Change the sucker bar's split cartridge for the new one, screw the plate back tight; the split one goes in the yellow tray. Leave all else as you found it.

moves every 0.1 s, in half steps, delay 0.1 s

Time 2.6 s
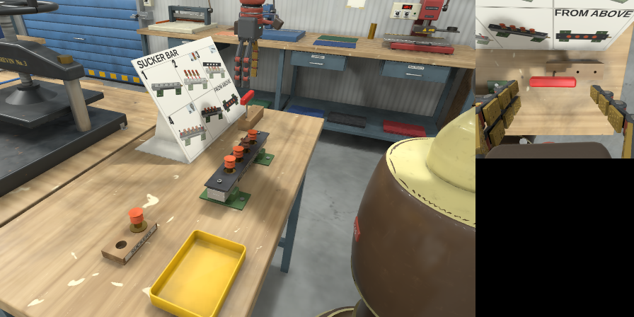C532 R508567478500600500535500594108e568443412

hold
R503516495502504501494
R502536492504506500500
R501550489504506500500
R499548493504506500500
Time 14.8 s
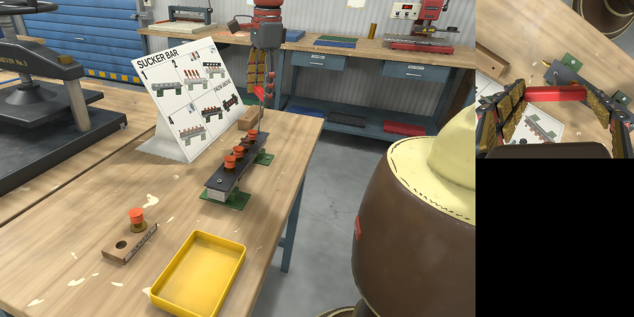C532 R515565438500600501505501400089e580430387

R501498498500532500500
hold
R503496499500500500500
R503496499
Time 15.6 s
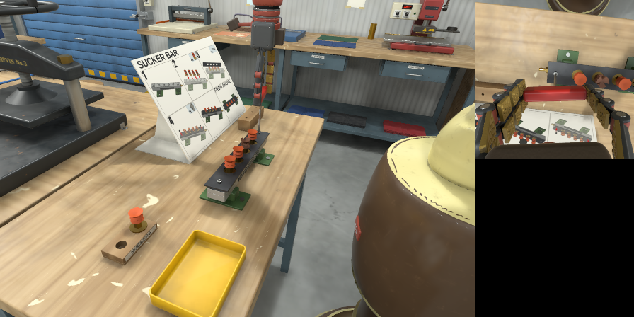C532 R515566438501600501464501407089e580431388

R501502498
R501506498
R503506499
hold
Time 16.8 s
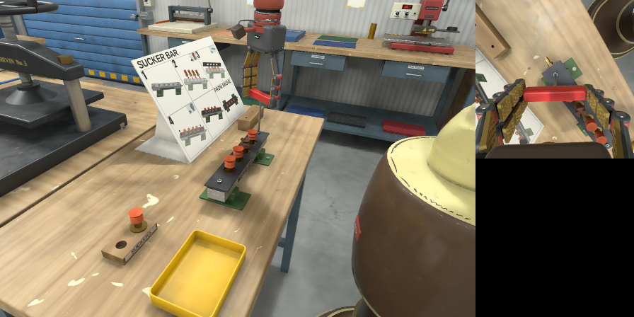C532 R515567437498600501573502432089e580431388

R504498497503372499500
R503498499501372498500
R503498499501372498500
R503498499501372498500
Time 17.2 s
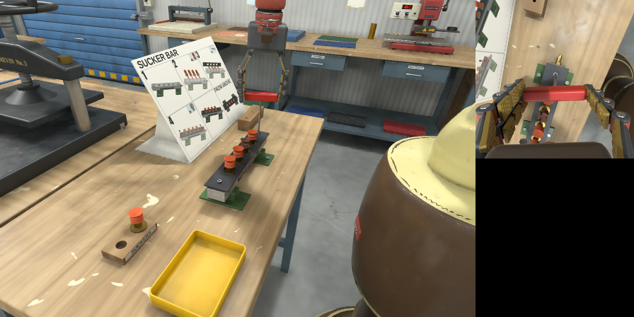C532 R515567437498600500599502515089e580431388

R504498500502372501500
R504498500500372500500
R502498501501374498500
R502498501503374499500
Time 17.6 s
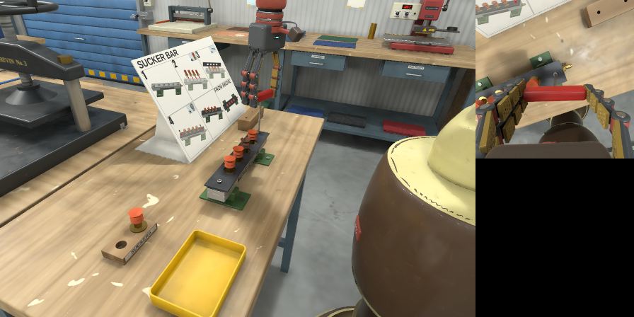C532 R516567437499600498550502587089e580431388

R502498501503372499500
R502498501502372501500
R502498501503372499500
R500498500503372499500
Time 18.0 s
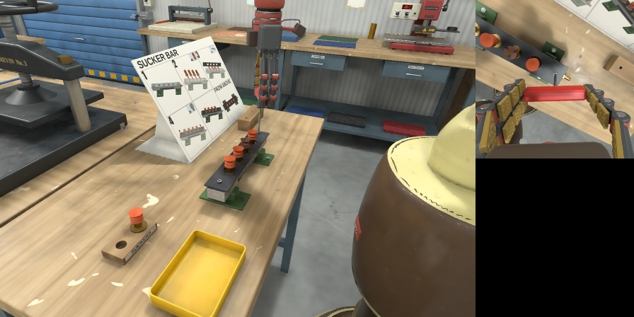C532 R516567438500600498463502593089e579431389

R500498500503372499500
R500498500503372499500
R501498498502372501500
R501498498502372501500
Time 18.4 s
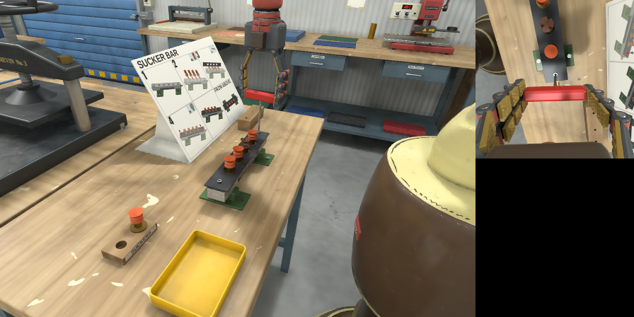C532 R516567438501600499404502529089e579432389

R501498498502384501500
R501490498503440499500
R501482498500506500500
R503480499500570500500
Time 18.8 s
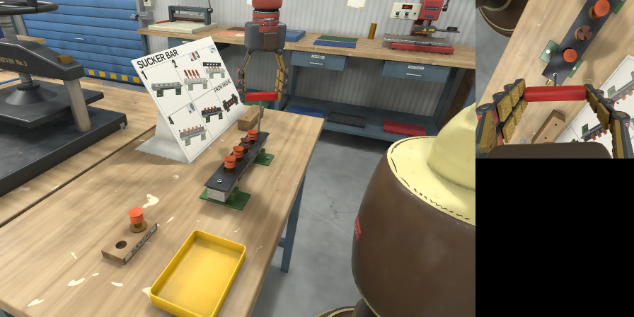C532 R515566438502600500401502485089e579431388

R504486500499606502500
R505496498500624500500
R504498497498626499500
R502498496498626499500
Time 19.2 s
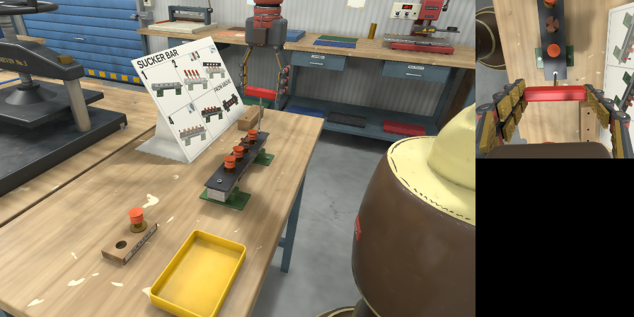C532 R516565438501600499421502561089e580431388

R501496498499626502500
R504496497499628502500
R504496497500628500500
R502496496500628500500
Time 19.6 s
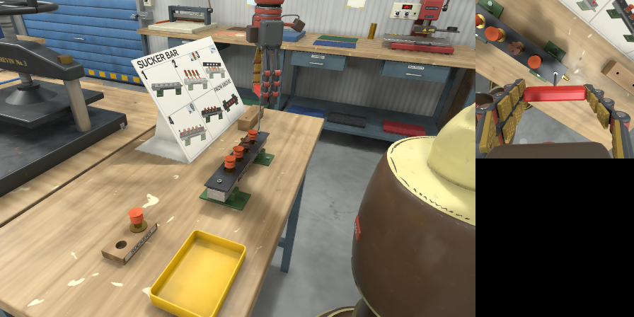C532 R516565438500600498498502600089e581431388

R499496497500626500500
R501496498499626502500
R501496498499628502500
R501496498499628502500
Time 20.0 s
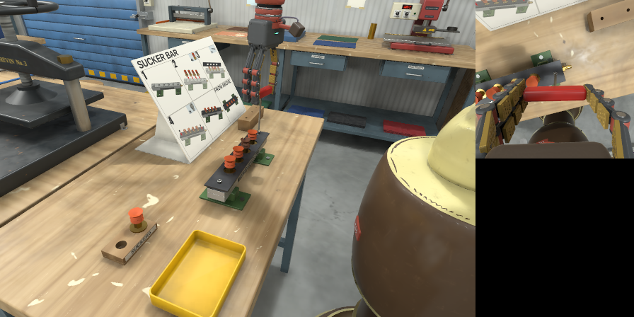C532 R516565438498600499577502564089e581430387

R502496496497628501500
R501496498497626501500
R501496498499626502500
R500498500500628500500
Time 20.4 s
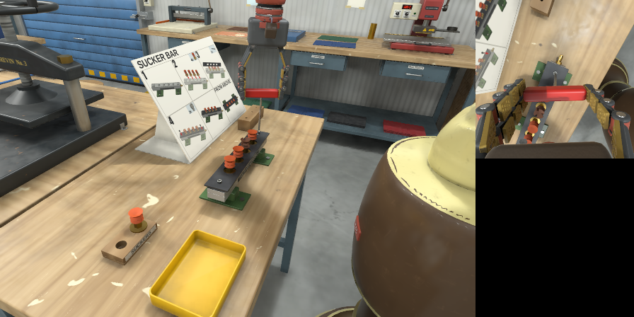C532 R515565437498600500598502481089e581430387

R501498498500628500500
R499498497499628502500
R500498500499628502500
R502498501499628502500
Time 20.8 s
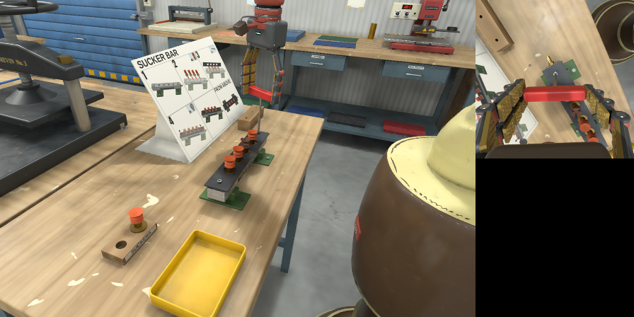C532 R515565438499600501546502411089e581431387

R502498501500618500500
R501498498500576500500
R501498498500532500500
hold
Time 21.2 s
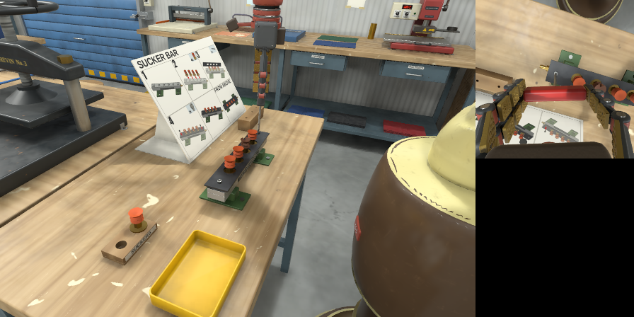C532 R515565438500600502491502400089e580431387

hold
R504496497500534500500
R504498497500562500500
R503500499500552500500
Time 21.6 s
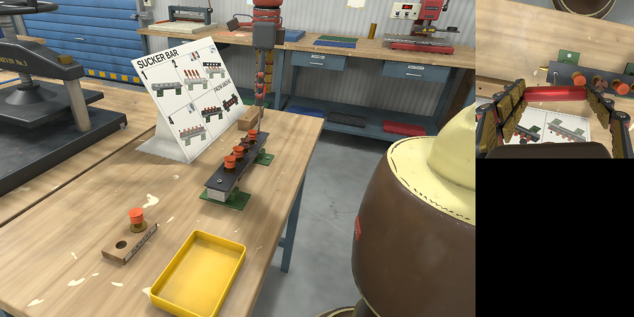C532 R515565438501600502469502405089e580431387

R503502499
R503504499
R501506498
R501504498500500500500
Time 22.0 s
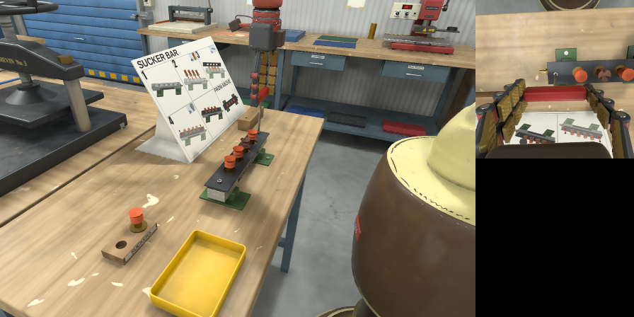C532 R515567438501600501461502408089e580431388

hold
hold
R504500497500450500500
R504500497500400500500
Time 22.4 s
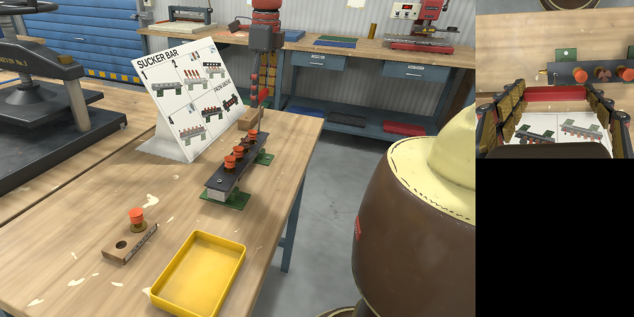C532 R515567438501600501471502404089e579432388

R504500497500374500500
R504498497500374500500
R504500497500372500500
R504500497503372499500
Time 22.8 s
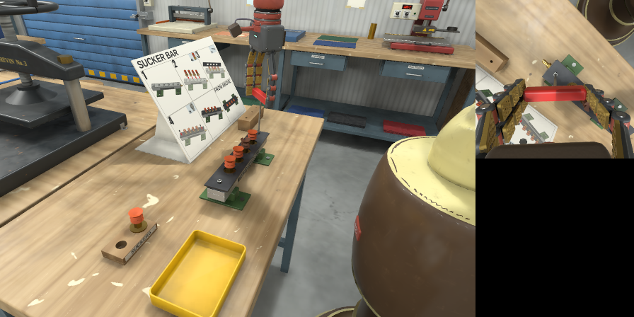C532 R515567438499600501556502417089e580431387

R504498497503372499500
R504498497501372498500
R503498499501372498500
R504498500501372498500
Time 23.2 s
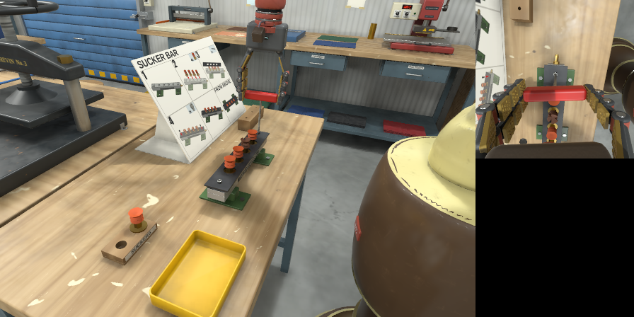C532 R515567437498600501600502492089e581431387

R504498500501372498500
R504498500501372498500
R503498499501372498500
R504498500501372498500
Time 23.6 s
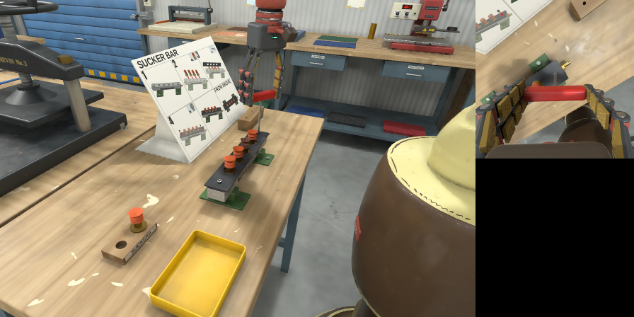C532 R516567437498600499568502573089e581431388

R503498499501372498500
R503500499501374498500
R503500499503374499500
R503500499501372498500
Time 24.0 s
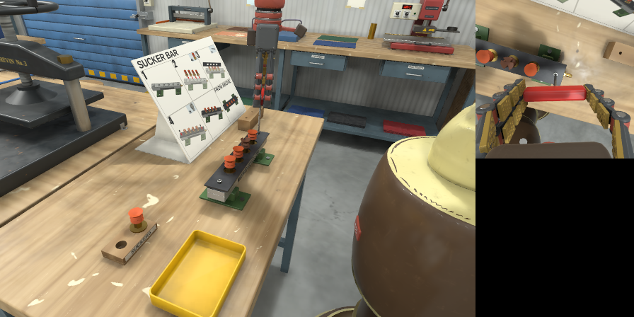C532 R516567438499600498485502599089e580432388

R502498501501372498500
R502498501501372498500
R503500499503372499500
R501500498503372499500
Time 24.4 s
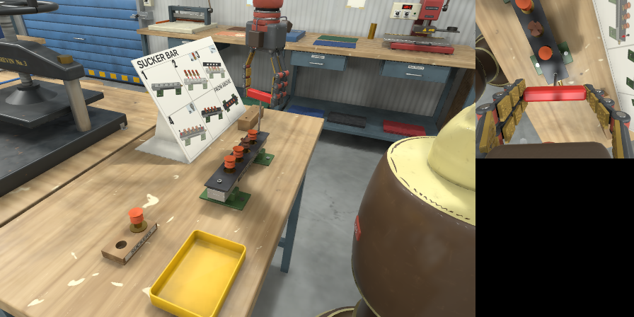C532 R516567438501600498413501550089e580432389

R501500498503372499500
R501498498501384498500
R501490498501440498500
R503482499500506500500
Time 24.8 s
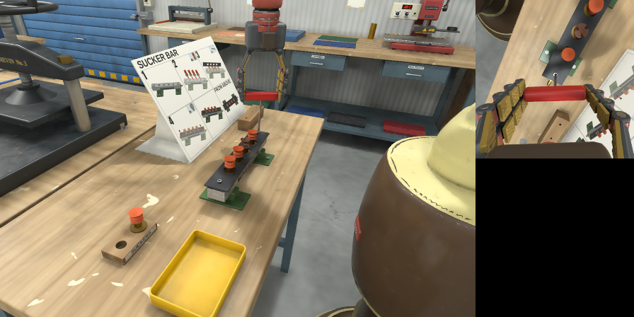C532 R515567438502600500402501479089e579432388

R504480497500570500500
R504486497500606500500
R504496497500624500500
R501498498499626502500
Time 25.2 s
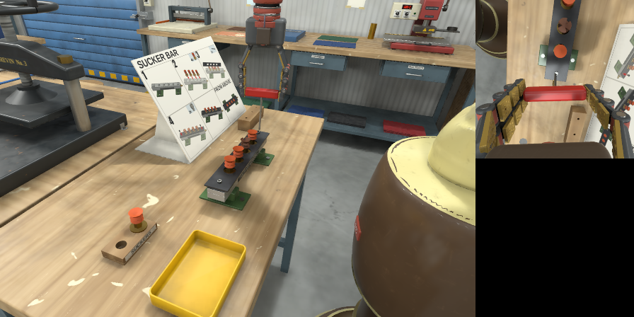C532 R516564438501600499409502542089e580431388

R503498499499626502500
R503496499500626500500
R504496497500628500500
R502496496499628502500
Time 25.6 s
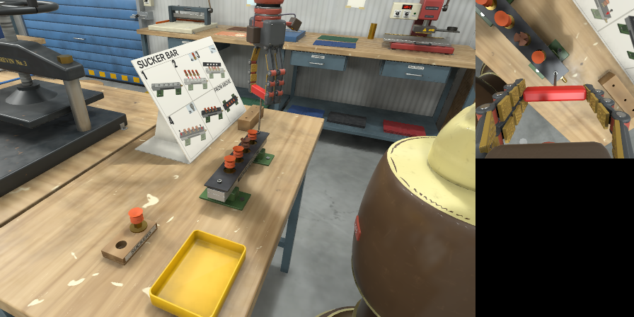C532 R516565438500600499475501597089e581431388

R502496496499628502500
R502496496497626501500
R501496498497626501500
R501496498498628499500
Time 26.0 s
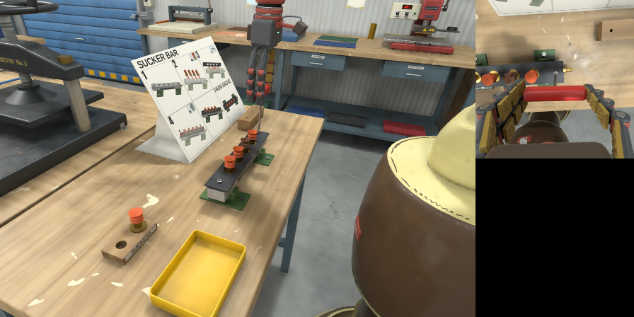C532 R516565437499600499560502580089e582431387

R501496498500628500500
R501498498500628500500
R501498498499626502500
R501496498499626502500
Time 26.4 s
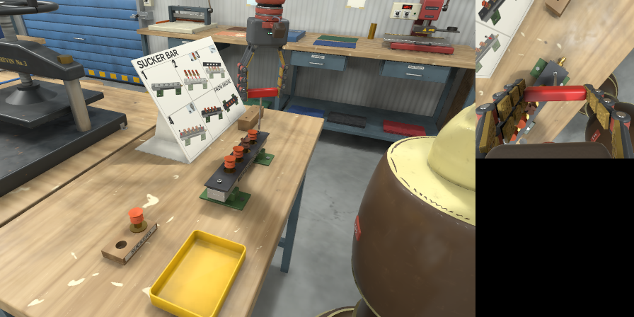C532 R516565437498600500600502503089e582431387

R501496498499628502500
R501498498500628500500
R501500498500628500500
R500498500499626502500
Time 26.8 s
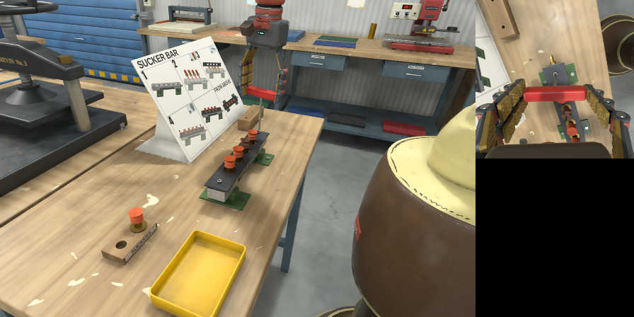C532 R515565438499600502564502423089e581431387

R500498500499628502500
R503498499499620502500
R503498499500578500500
hold
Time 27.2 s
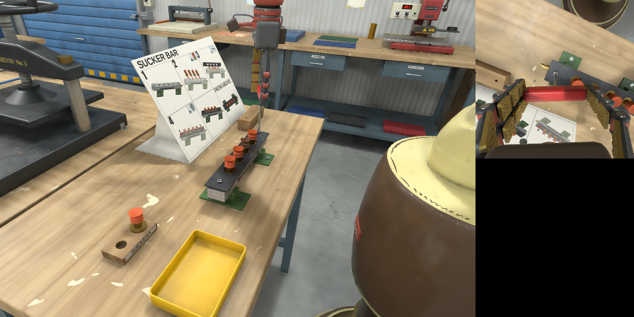C532 R515565438500600502493502400089e581431387

R501496498500504500500
hold
R501496498500502500500
hold
hold
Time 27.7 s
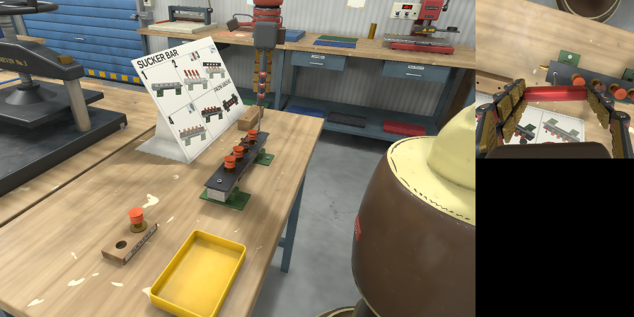C532 R515565438500600501490502401089e581431387

hold
R503498499500534500500
R503498499500562500500
R503500499500552500500
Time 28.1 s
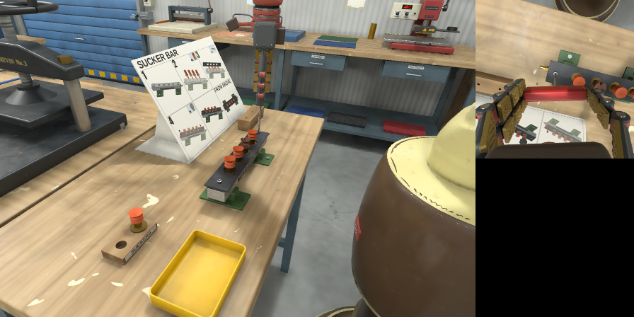C532 R515565438501600501475502403089e580431387

R500500500
R501504498
R501506498
hold
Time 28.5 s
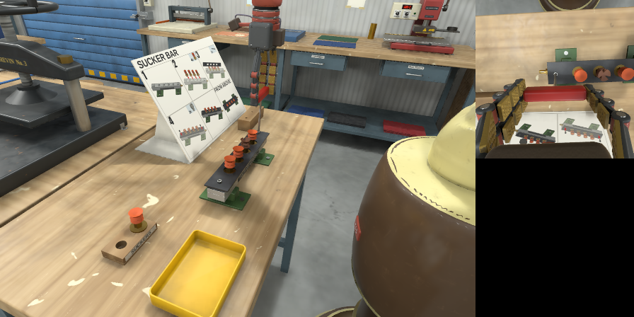C532 R515566438501600501461502408089e580432388

hold
R503498499500450500500
R504498497500400500500
R504498497500374500500
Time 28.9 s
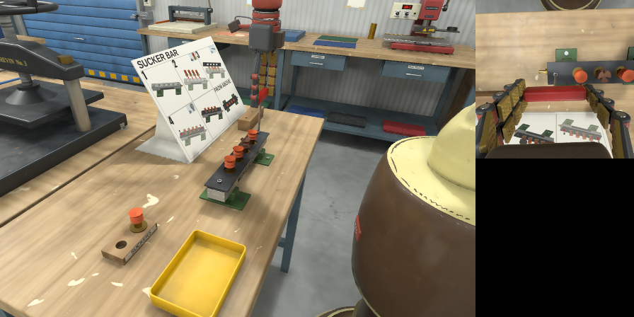C532 R515567438501600501482501402089e580432388

R502498496502374501500
R504498497502372501500
R504498497501372498500
R504498497501372498500
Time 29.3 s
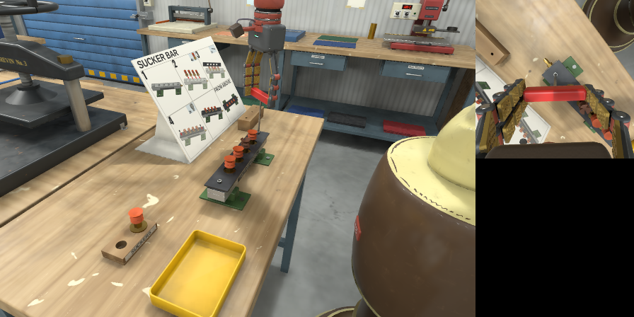C532 R515567437498600502565502424089e581431387

R504498497501372498500
R504498497501372498500
R503498499501374498500
R504498500501372498500
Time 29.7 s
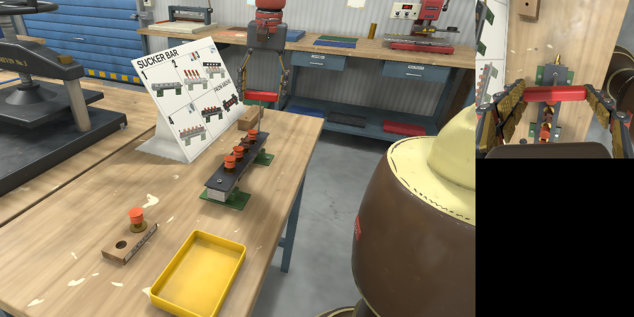C532 R515567437498600501600502504089e581431387

R504498500501372498500
R504498500501372498500
R503498499501372498500
R502498501501372498500
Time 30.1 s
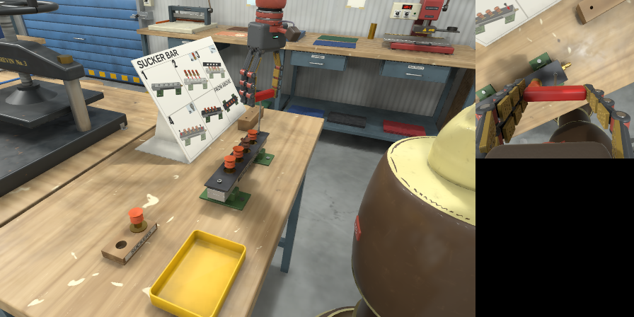C532 R516567437498600499559502581089e581432388

R502498501501372498500
R502498501501374498500
R503498499503374499500
R503498499503372499500
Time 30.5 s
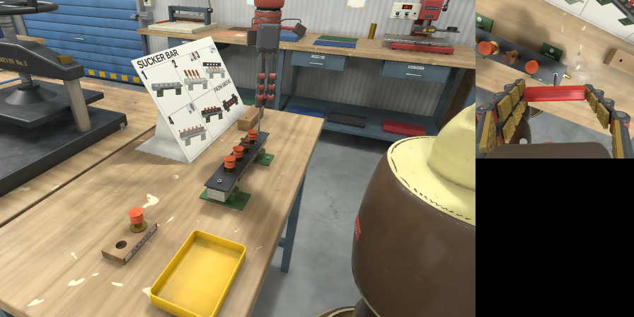C532 R516567438500600498474502597089e580432388

R502498501503372499500
R500498500501372498500
R500498500501372498500
R501498498503372499500
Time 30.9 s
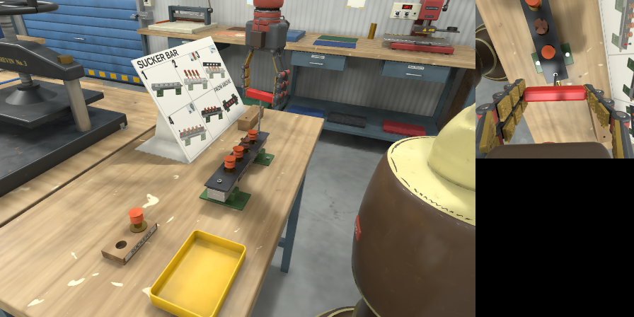C532 R516567438501600499408502540089e579432389

R501496498502384501500
R501488498502440501500
R503480499500506500500
R503480499500570500500
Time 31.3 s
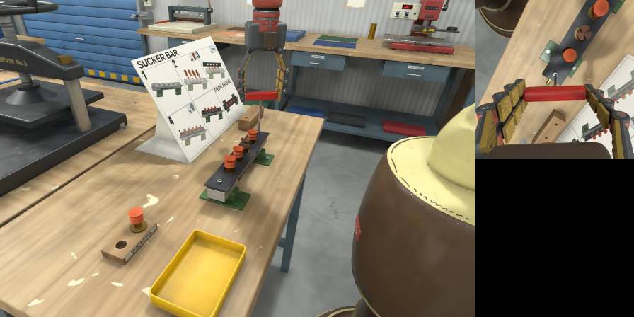C532 R515566438501600500402501481089e580432388

R504488497500606500500
R504496497500624500500
R503498499499626502500
R503498499499628502500
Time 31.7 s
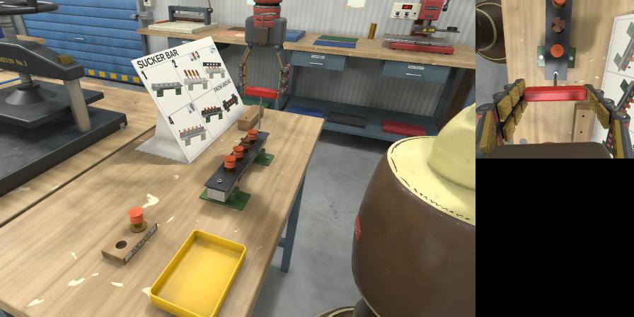C532 R516564438501600499414501552089e581431387

R504496497497628501500
R502496496498626499500
R502496496500626500500
R501498498500626500500
